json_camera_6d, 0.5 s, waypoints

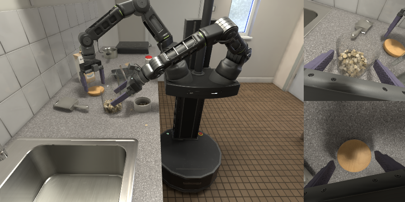R -336 -91 998, 0 85 53, 59 -43 68, 110. L -182 -21 843, -80 54 28, -7 -54 84, 110. Camera 506, 0 -85 -53
{"right": {"position": [-0.336, -0.091, 0.998], "rotation": [-0.807, -0.314, 0.500, 0.590, -0.429, 0.684], "gripper": 0.110}, "left": {"position": [-0.182, -0.021, 0.843], "rotation": [-0.601, -0.653, -0.461, -0.065, -0.535, 0.842], "gripper": 0.110}}

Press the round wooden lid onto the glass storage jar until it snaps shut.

{"right": {"position": [-0.335, -0.071, 1.010], "rotation": [-0.808, -0.318, 0.497, 0.590, -0.432, 0.682], "gripper": 0.110}, "left": {"position": [-0.199, -0.009, 0.849], "rotation": [-0.603, -0.650, -0.463, -0.067, -0.536, 0.841], "gripper": 0.110}}
